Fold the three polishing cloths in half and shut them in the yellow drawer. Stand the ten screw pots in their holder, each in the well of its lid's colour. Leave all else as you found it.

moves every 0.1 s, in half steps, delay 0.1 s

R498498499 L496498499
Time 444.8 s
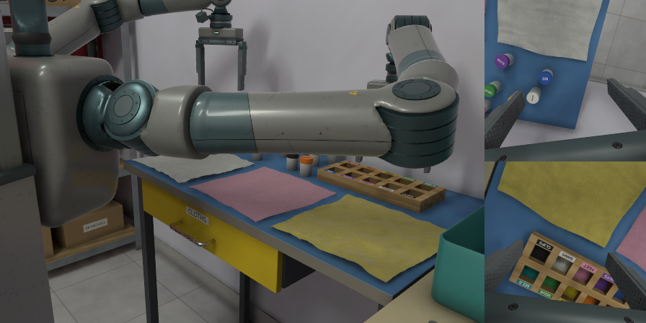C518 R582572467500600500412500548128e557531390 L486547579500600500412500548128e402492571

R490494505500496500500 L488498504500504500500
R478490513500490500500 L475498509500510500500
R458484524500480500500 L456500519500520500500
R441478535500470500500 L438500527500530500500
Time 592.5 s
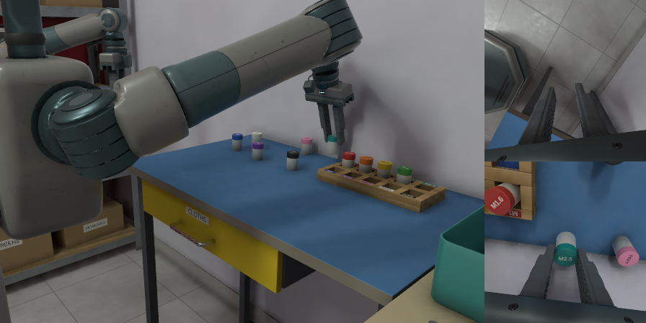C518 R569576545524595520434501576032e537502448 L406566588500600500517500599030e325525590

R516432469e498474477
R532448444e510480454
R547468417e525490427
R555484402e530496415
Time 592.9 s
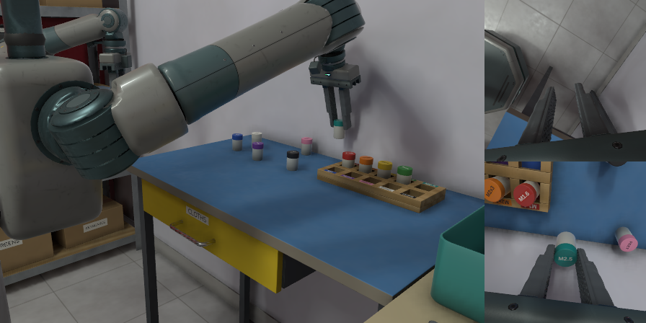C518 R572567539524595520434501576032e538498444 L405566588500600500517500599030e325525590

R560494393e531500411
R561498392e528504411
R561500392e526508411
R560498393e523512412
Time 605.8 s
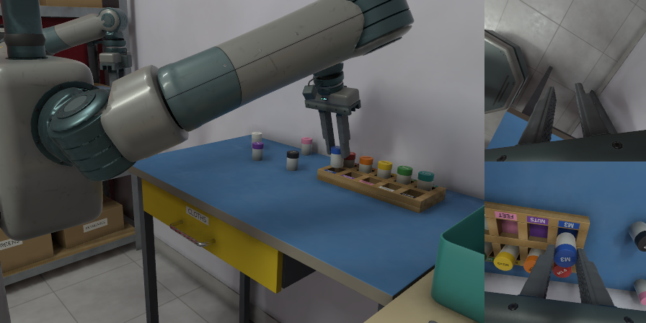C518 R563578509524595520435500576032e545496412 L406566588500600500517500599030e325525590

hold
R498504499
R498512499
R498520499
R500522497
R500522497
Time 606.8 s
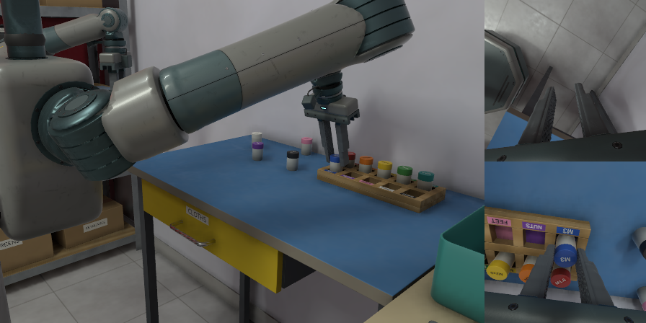C518 R563584509524595520435501576032e546499413 L406566588500600500517500599030e325525590

hold
R498498499500500500510
R498498499500500500508
hold
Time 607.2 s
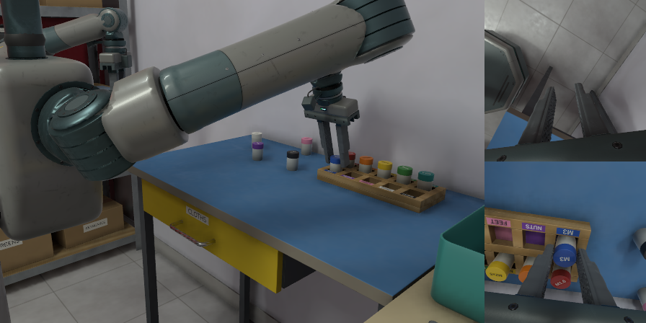C518 R563584509524595520435501576043e547499413 L406566588500600500517500599030e325525590

R500500497
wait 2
R500498497
R500496497
R500486497
R498472499
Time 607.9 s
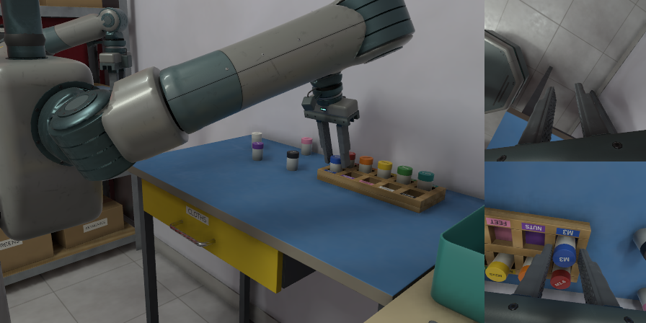C518 R563584509524595520435501576040e547499413 L406566588500600500517500599030e325525590

R497454500e491478498
R492442503e487472502
R475442520e483468520
R452452538e481470541
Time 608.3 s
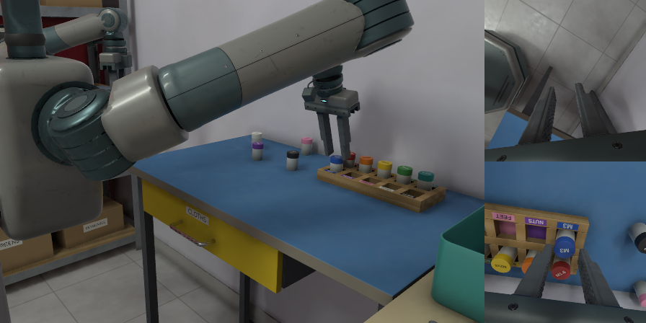C518 R562576510524595520435500576040e545495413 L406566588500600500517500599030e325525590

R430470561e477472567
R415486572e475478581
R408496577e472484592
R406500580500500500503e468486593
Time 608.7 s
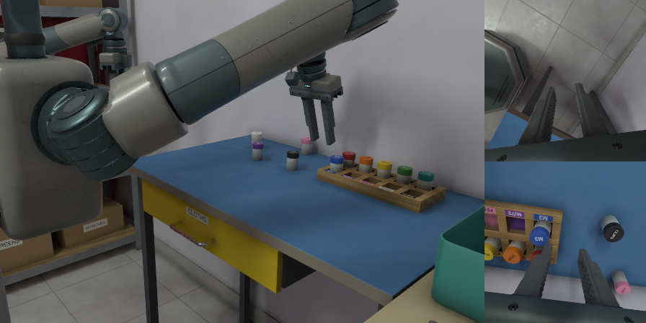C518 R552572518524595520435501576040e541491422 L406566588500600500517500599030e325525590

R406498580e462488594
R406500580e459490594
R406500580e456494594
R407500578e452496593
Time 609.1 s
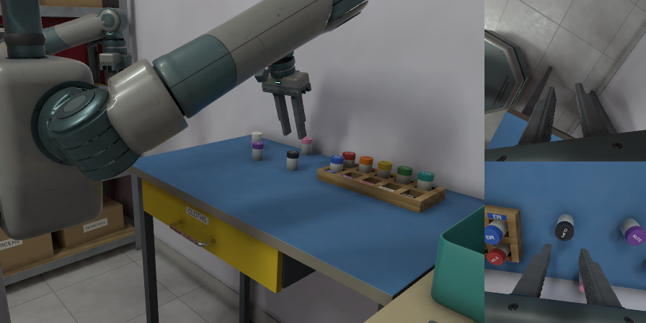C518 R534572535524595519435501576043e533488442 L406566588500600500517500599030e325525590

R408506577e451502592
R413516571e453510586
R436530553e469520568
R463544531e484524547
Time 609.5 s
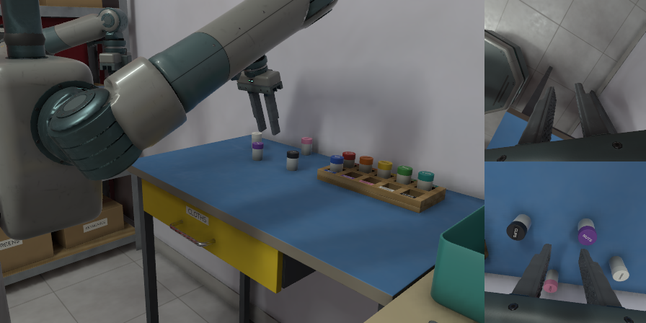C518 R518574548524595519435501576043e525488457 L405566588500600500517500599030e325525590

R485554511
R494556500
R497548497
R498536496
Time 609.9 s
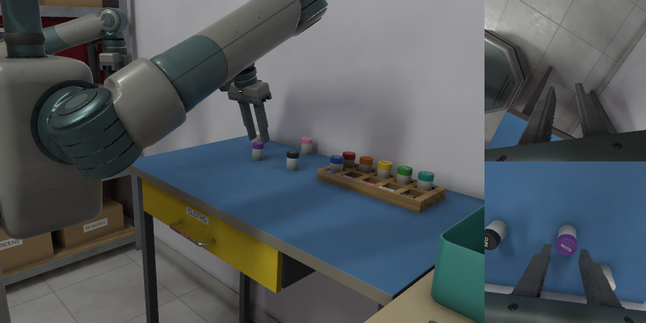C518 R515582551524595519435501576043e524492461 L406566588500600500517500599030e325525590

R500520497
R500508497
hold
hold
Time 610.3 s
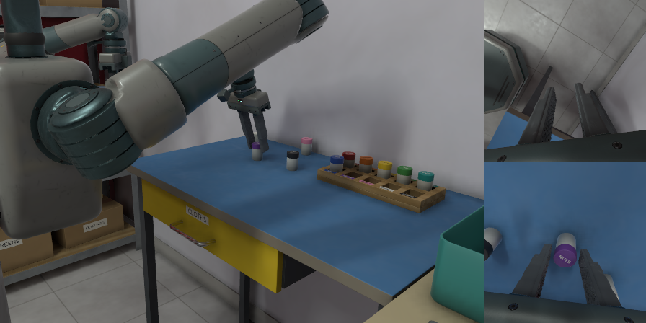C518 R515587551524595519435501576043e525494462 L406566588500600500517500599030e325525590

R501498498501500498496
hold
R500498497500500500496
hold
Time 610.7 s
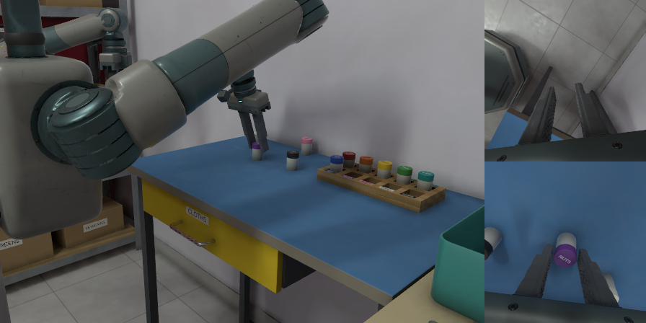C518 R515587551524595520435501576035e525494462 L406566588500600500517500599030e325525590

R500498497502500501496
hold
R500498497500500500496
hold
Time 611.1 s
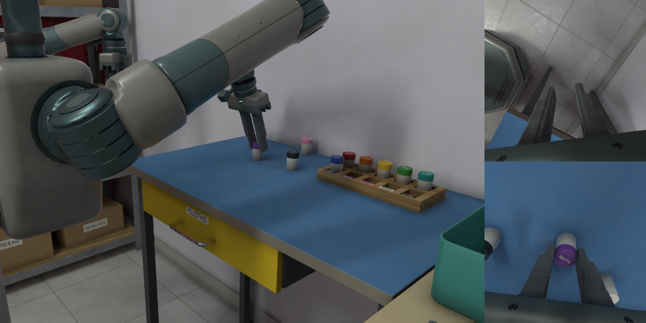C518 R515587551523595520435500576032e526494461 L406566588500600500517500599030e325525590

hold
hold
R500484497
R500468497
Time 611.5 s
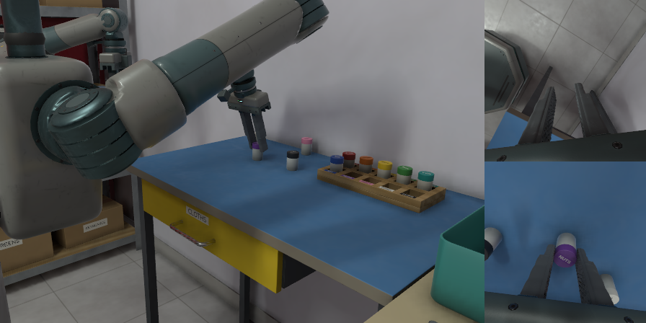C518 R515587551524595519435501576032e525494462 L406566588500600500517500599030e325525590

R500444500e491476489
R498430499e489468485
R500418497e486464486
R504418493e491468482
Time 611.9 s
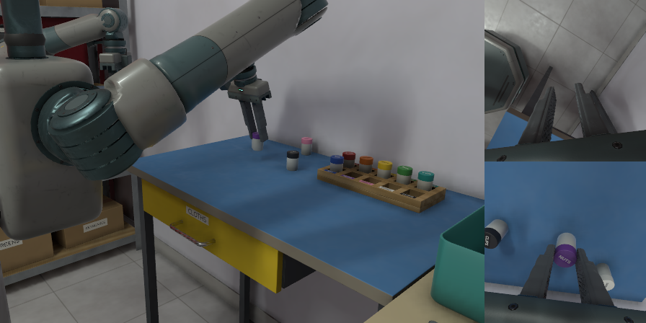C518 R515578551524595520435501576032e524491460 L406566588500600500517500599030e325525590

R524430475e506474465
R547448454e524482447
R570468433e541492427
R582484423e547500417
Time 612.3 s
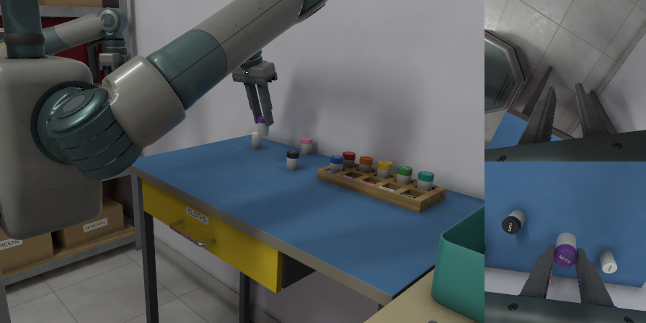C518 R520566547524595520434501576032e525485454 L405566588500600500517500599030e325525590

R587496416500500500500e550508414
R588500415e547512411
R590498413e544514411
R590498413e538516412
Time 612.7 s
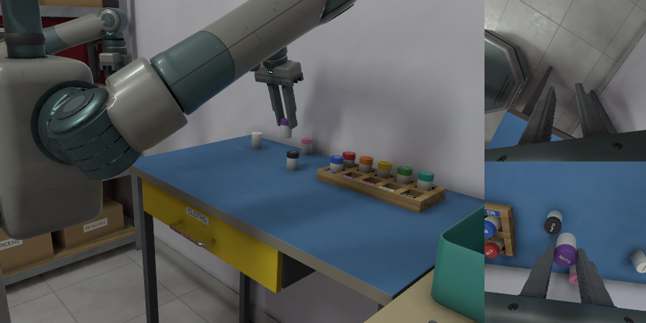C518 R535566533523595520434500575032e533485438 L406566588500600500517500599030e325525590

R591498415e534516414
R588500415e533522415
R588498415e529522417
R588498415e526524417
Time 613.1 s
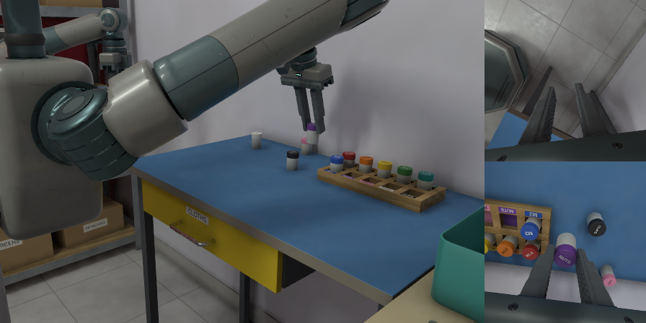C518 R551566518523595520434500575032e540488422 L406566588500600500517500599030e325525590

R590498416e521524420
R588502418e518526426
R572516430
R553532448
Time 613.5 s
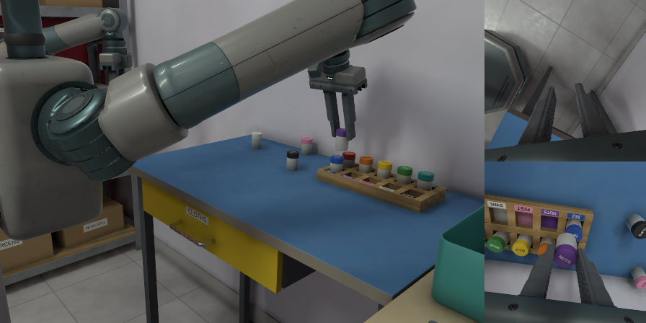C518 R568566502523595520434500575032e544493404 L406566588500600500517500599030e325525590

R529548469
R512554486
R502546494
R498536499
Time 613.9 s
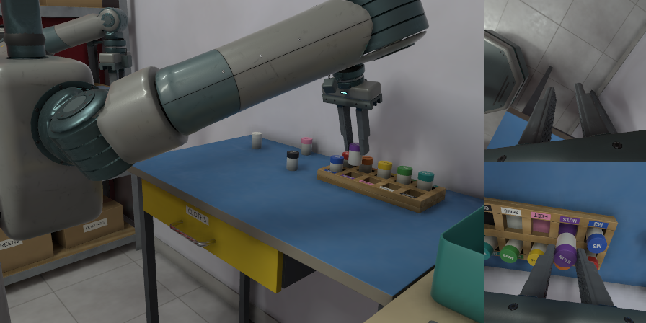C518 R572574499524595520435501576032e546497401 L406566588500600500517500599030e325525590

R498520499
R498508499
hold
hold
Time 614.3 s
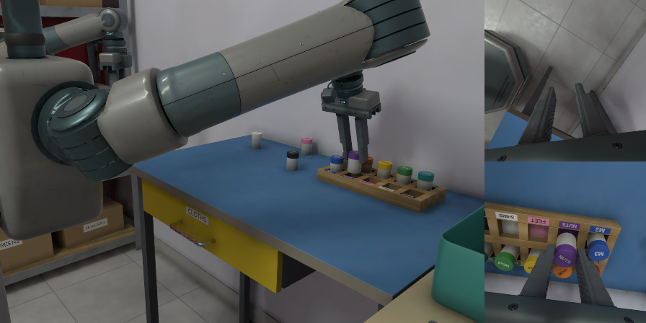C518 R572578499524595520435501576032e547500402 L406566588500600500517500599030e325525590

R498504499
R498512499e500502506
R498518499e502504507
R500520497e503506505
R500522497e505510504
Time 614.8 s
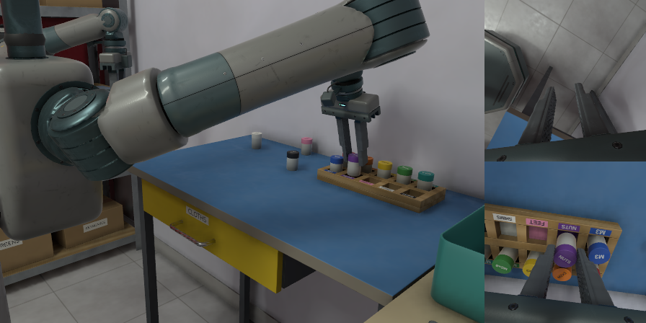C518 R572580499524595520435501576032e547500402 L406566588500600500517500599030e325525590

R500524497
hold
R498506499
hold
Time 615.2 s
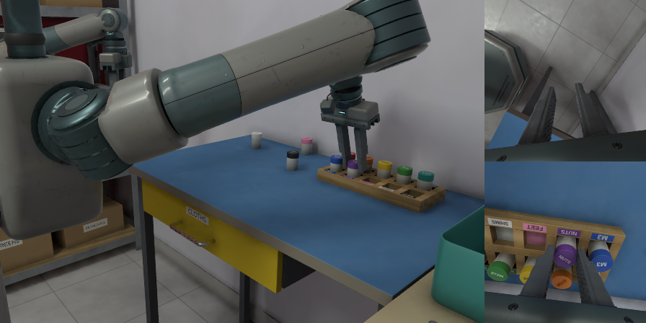C518 R572584499524595520435501576032e548502402 L406566588500600500517500599030e325525590

hold
hold
R500498497500500500510
R500498497500500500508
hold
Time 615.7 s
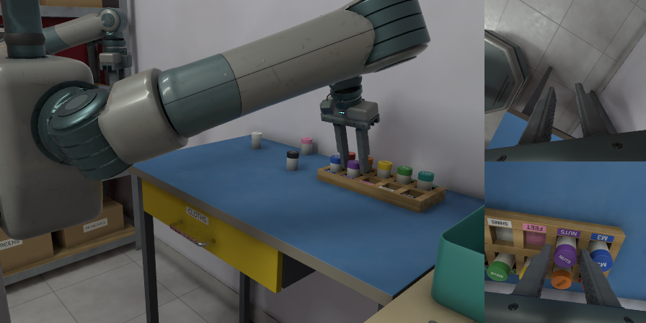C518 R572584499524595520434501576042e548502402 L406566588500600500517500599030e325525590

hold
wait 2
R498488499
R498474499
R498456499
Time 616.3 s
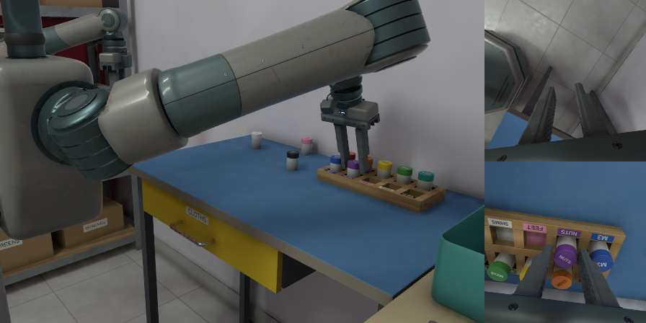C518 R572583499524595520435501576040e548501402 L406566588500600500517500599030e325525590

R497444503
R492442525
R484450552e487474555
R475468581e485478585
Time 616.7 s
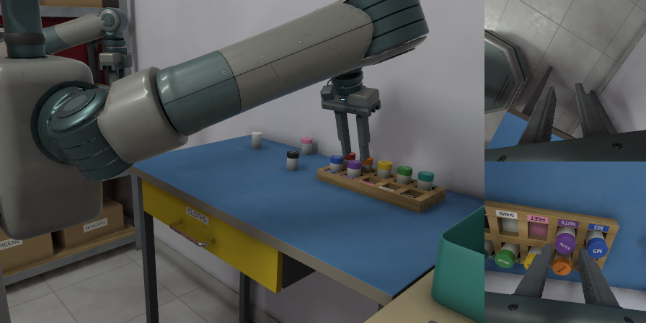C518 R571574501524595520434501576040e546497405 L406566587500600500517500599030e325525590

R473486600e484486602
R469496610e483498612
R468500612502500501503e479502617
R466500613
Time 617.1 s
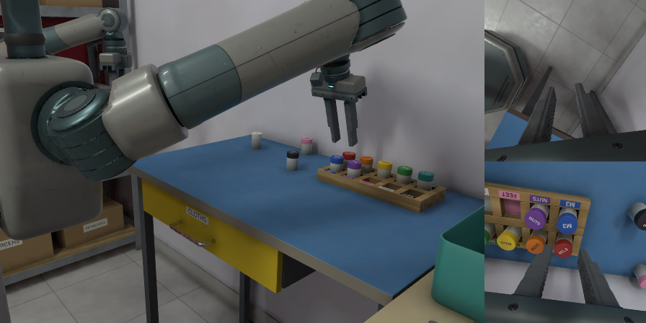C518 R566572519524595519435501576040e543495424 L406566588500600500517500599030e325525590

R468498612
R468498612501500498500
R468498612
R468500612e454520616
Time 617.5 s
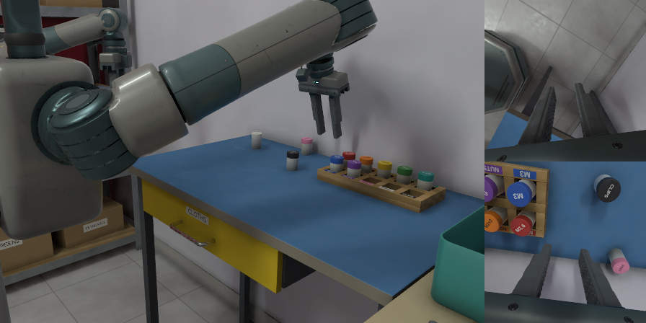C518 R561572536523595519435500576043e539497439 L406566588500600500517500599030e325525590

R468500612e447524615
R470508606e445532611
R471518596e448542601
R481534568e465544572
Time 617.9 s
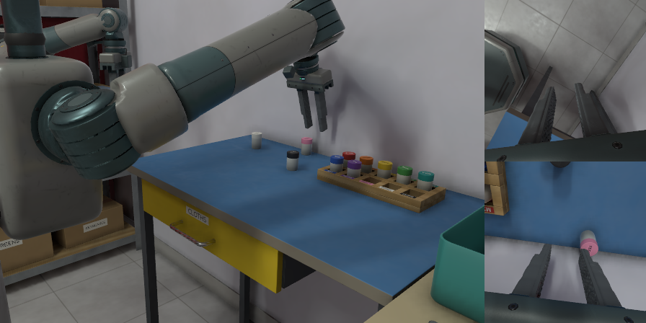C518 R556572556523595519435501576043e531501459 L405566588500600500517500599030e325525590

R489544538e482538545
R497552513
R499552502
R498546499
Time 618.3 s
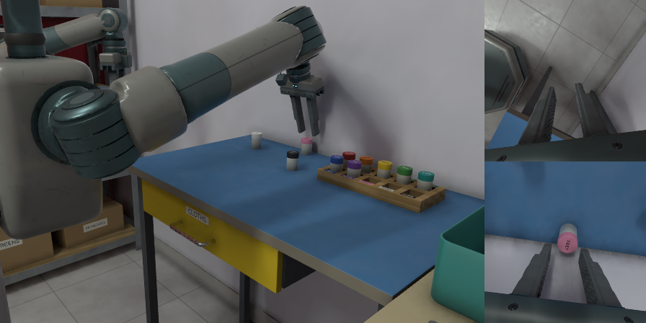C518 R553581566523595519435501576043e527508468 L406566588500600500517500599030e325525590

R500534497
R500520497
hold
hold
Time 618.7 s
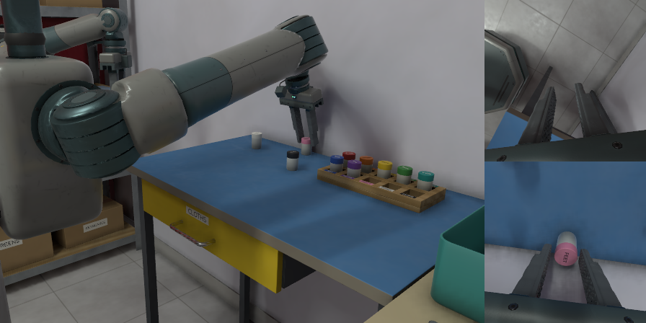C518 R553587566524595520435500576043e528511468 L406566588500600500517500599030e325525590

hold
R500498497500500500496
hold
R500498497500500500496
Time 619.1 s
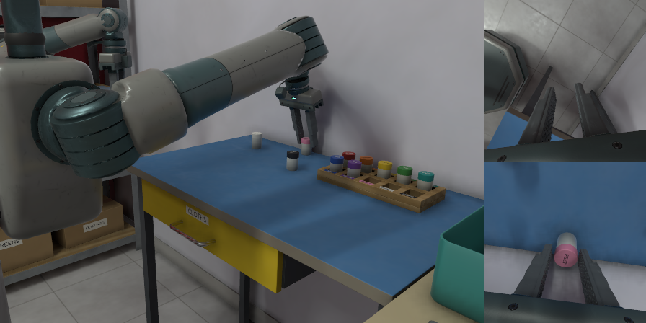C518 R553587566524595520435500576039e528511468 L406566588500600500517500599030e325525590

hold
R500496497500500500496
hold
R500498497501500498496
